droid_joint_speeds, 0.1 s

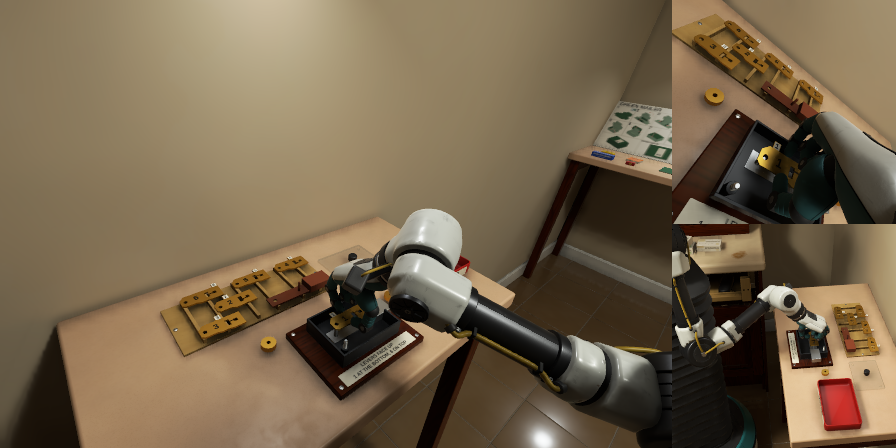R joints -5 21 115 1 -78 35, 407 -355 903, -1 1 -100, 90 -44 -1, 12, tips 17 28 107, 17 65 108, 6 45 63, -10 43 56, -22 41 51. Torso joints 429. Base. Camera 276 65 1313, 33 -82 -47, -90 -42 9

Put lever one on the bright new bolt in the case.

[0.01, -0.02, -0.03, -0.02, 0.03, -0.01, 1.00, 0.000, 0.000, 0.000, 0.000, 0.000, 0.000, 0.000, 0.000, 0.000, 0.000, 0.000, 0.000, 0.000, 0.000, 0.000, 0.000, 0.000, 0.000, 0.00]
